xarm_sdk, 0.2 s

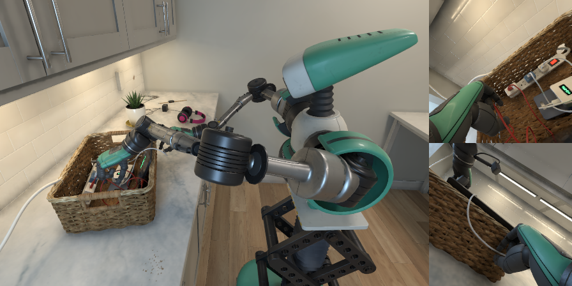R 570 -186 1003, 69 19 -69, 67 19 72, 0, tips 15 37 124, 16 59 125, 6 44 74, -10 40 66, -21 39 59. L 669 78 1032, 16 6 -99, -95 -27 -17, 14, tips 15 -26 124, 15 -67 125, 6 -44 74, -10 -41 66, -21 -40 59. Base. Camera 306 673 1494, 5 -88 -47, -100 -6 1
right.set_servo_cartesian([569.7, -185.6, 1003.1, 134.0, 0.2, 105.8])
right.set_gripper_position(0)
right.move_thumb(15.2, 37.2, 124.2)
right.move_index(15.8, 59.3, 125.5)
right.move_middle(6.4, 43.8, 74.0)
right.move_ring(-9.8, 40.3, 66.0)
right.move_little(-21.0, 38.9, 59.3)
left.set_servo_cartesian([668.6, 77.7, 1031.7, -170.1, 0.5, -74.1])
left.set_gripper_position(123)
left.move_thumb(15.2, -26.4, 124.4)
left.move_index(15.4, -66.9, 125.3)
left.move_middle(6.4, -43.8, 74.1)
left.move_ring(-9.9, -40.5, 65.5)
left.move_little(-21.3, -39.5, 59.1)
base.move(0.0, 0.0, 0.0)

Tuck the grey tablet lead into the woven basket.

right.set_servo_cartesian([569.7, -185.7, 1003.1, 134.0, 0.2, 105.8])
right.move_thumb(15.2, 41.3, 124.2)
right.move_index(16.8, 56.3, 125.5)
right.move_middle(5.5, 43.8, 74.1)
right.move_ring(-9.9, 41.1, 66.0)
right.move_little(-20.7, 38.9, 59.4)
left.set_servo_cartesian([665.6, 77.8, 1057.3, -170.1, 0.6, -74.1])
left.set_gripper_position(124)
left.move_thumb(15.2, -26.5, 124.4)
left.move_index(15.2, -66.8, 125.9)
left.move_middle(6.3, -43.9, 74.3)
left.move_ring(-9.9, -40.6, 65.3)
left.move_little(-21.0, -39.5, 59.1)
base.move(0.2, 0.0, 0.0)
